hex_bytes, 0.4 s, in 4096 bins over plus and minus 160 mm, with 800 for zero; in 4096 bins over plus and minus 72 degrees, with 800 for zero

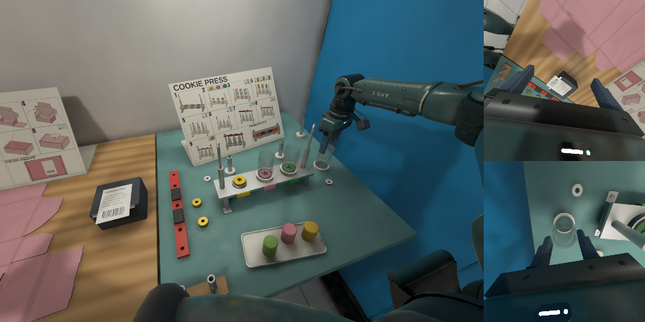R 297 413 546, 0 100 0, -80 0 -60, 48. L -452 216 186, 0 100 0, -74 0 67, 110. Base. Head -19 41. Camera 512, 0 66 75, 100 0 0

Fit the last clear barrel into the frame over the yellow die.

7098EE5007FC80158EA81800800800800800800000800800800800800
